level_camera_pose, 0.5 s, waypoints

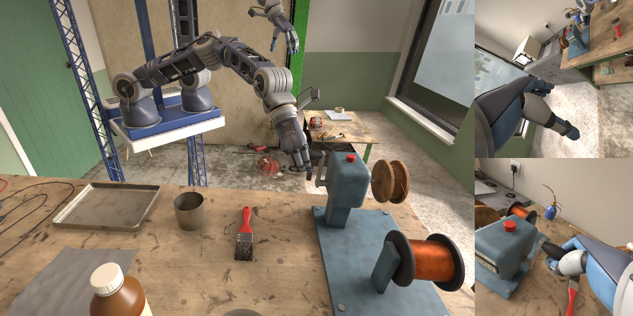R 159 305 475, 42 91 -5, -12 0 -99, 0, tips 13 42 101, 14 48 106, 3 38 103, -11 38 102. L 166 114 991, 0 100 0, -62 0 79, 81, tips 13 10 103, 18 -89 104, 3 -89 105, -11 -90 102. Camera 484, -1 51 86, 100 1 0
R540576369542591495488500401000t500500500i500500500m500500500r500500500 L541529498500600500438500579081t500500500i500500500m500500500r500500500

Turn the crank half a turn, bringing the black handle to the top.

R534575370542591495488500401000t500497500i499504500m500503500r500504500
